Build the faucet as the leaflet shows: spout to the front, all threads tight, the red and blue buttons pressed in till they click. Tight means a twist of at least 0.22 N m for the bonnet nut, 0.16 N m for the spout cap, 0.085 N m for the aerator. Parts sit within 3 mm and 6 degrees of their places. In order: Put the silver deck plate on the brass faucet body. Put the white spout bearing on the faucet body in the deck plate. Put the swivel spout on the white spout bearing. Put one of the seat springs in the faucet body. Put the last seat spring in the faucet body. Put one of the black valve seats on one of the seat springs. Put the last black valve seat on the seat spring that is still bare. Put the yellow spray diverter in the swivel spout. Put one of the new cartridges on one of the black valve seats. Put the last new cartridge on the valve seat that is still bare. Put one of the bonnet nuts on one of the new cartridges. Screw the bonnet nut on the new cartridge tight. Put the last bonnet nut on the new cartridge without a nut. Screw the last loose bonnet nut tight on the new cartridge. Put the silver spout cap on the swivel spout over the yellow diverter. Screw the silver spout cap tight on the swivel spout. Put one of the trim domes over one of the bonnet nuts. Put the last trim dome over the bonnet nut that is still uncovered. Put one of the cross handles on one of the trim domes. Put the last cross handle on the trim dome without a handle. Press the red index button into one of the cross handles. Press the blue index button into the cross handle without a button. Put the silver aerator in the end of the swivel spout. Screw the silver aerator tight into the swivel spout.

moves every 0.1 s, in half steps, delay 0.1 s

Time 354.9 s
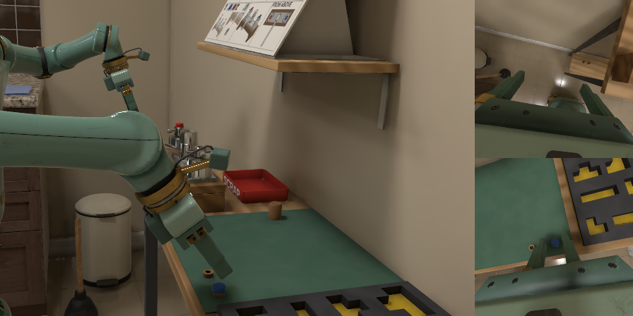C515 R499589420554582516529500404031e403533384 L434572618533594509528499404110e358541652

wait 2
R502512501
R505526503499498498500
R505530503
R501526502
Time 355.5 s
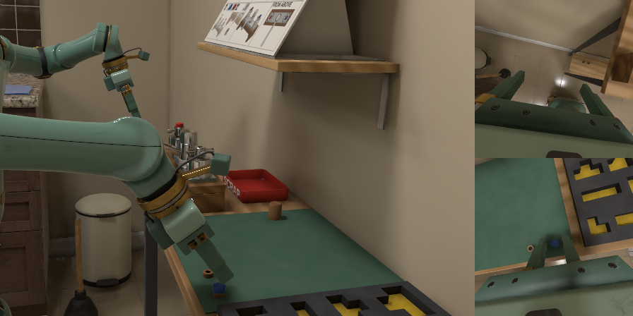C515 R500591420555582516529500404031e404533384 L434572618533594509528499404110e358541652

R500516500
hold
hold
R498498501502500499469
